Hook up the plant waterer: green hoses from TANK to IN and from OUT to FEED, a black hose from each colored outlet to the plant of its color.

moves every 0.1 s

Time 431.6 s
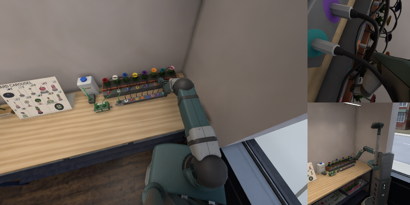C557 R526702445546551573417494556012t517527606i518564606m506543572e535605339 E510557

Rm500500502
Rm500500502
Rt500501500i499506502
R503502503
R502499503500500499500t500502500
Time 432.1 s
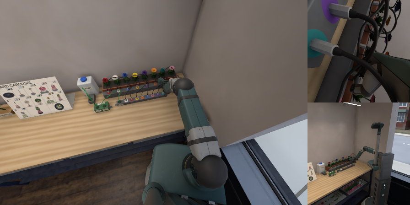C557 R526702446546551573417494556013t517527606i517567607m506543574e535605339 E510557

R502496504t500505500i500498501
R502494504500500498500i500496500
R502494503i501495499
R502497501i501495500
Rt500496500i501495500
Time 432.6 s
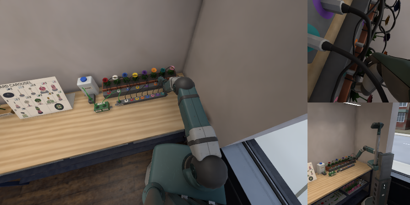C557 R526699446546550573417495555006t517532606i518563608m506543574e535603338 E510557

R501501500500500500500i500495500
Ri500495500
Ri501495500
R501502500i501495500
R502504501i501495500
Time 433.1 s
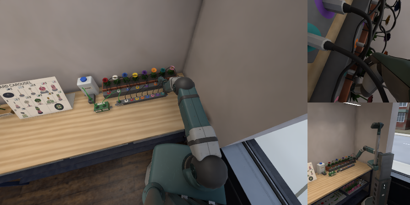C557 R527700446546550573417495556006t517528606i519555608m506543574e536603338 E510557

R503506501i500499499
R502508500t500505499i500496498m500500499
R502509500500500500500t501510497i502492495m500500497
R501510500t502515494i503487492
R502513500t502514494i502486492m500500497
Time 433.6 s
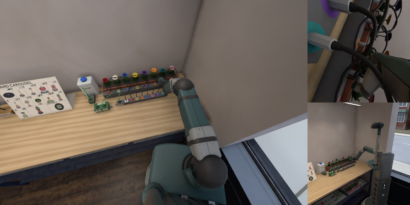C557 R527702447546550574417494556001t517533606i519555608m506543572e536605339 E510557

R502517500i502485491m500500497
R502516502m500500497
R503515502m500500497
hold
Rt503513493m500500497
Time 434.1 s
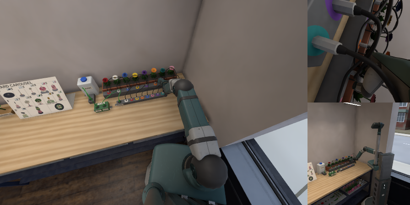C557 R526703447546549574417493556001t515533606i519555608m506544567e535607340 E510557

hold
R503512502m500500497
R503508502
R503505502t504512494i503485491
R502501502t503507496i501494495m500500502
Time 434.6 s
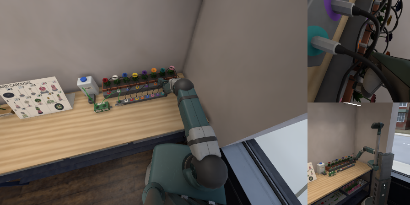C557 R527702446546550573417494556001t515533607i519555608m506544564e535606339 E510557

R502499502t503499500i500505498m500500505
R502499502t502495501i499511499m500500509
Rt502494502i499511500
Rt501495501i498511502m500500505
R501499502t500497499i498510502
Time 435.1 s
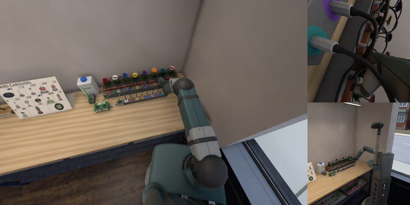C557 R527702446546550573417495556010t518528608i518562606m506543573e536605339 E510557

R500497499t500498498i499508502
R498494495i499506502
R496490490500499499500t500501500
R493486484500498499500i500501500
R489481475500498500500t500502500i501497499
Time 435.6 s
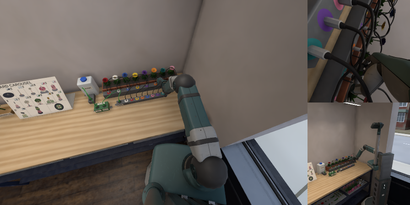C557 R524696440545550574416495554014t518527606i517570608m506543574e534597337 E510557

R487478468500497500500i501495499
R486477462500497500500
R486479459500497500500
R486480458499496500500
R486480459499496500500
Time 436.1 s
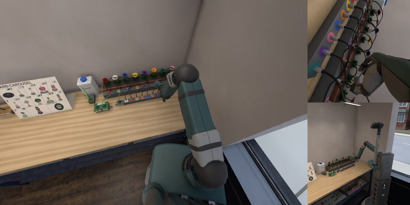C557 R516685420540550577413495548011t518528606i518566608m506543574e530578330 E510557

R487480458500496500500
R486481458500496500500
R486481458500495500500
R487482460500495500500
R489484465500496500500
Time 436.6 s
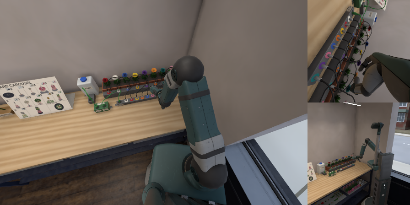C557 R508674395532550580408495540011t518528606i518566608m506543574e527562319 E510557

R491488475500497500500
R495494488
R499499497
hold
R500500500500500500500
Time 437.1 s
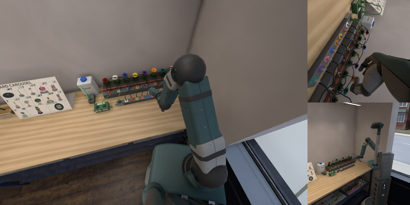C557 R506672391531550581408495538011t518528606i518566608m506543574e526558315 E510557

R500500500
hold
hold
hold
hold
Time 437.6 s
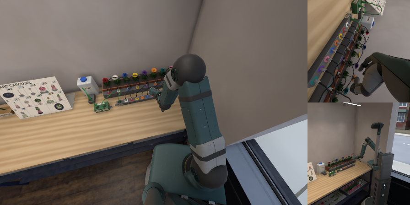C557 R506672391531550581408495538011t518528606i518566608m506543574e526558315 E510557

hold
hold
hold
hold
hold
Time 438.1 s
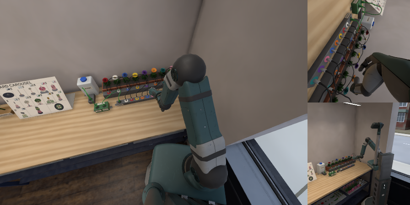C557 R506672391531550581408495538011t518528606i518566608m506543574e526558315 E510557

done
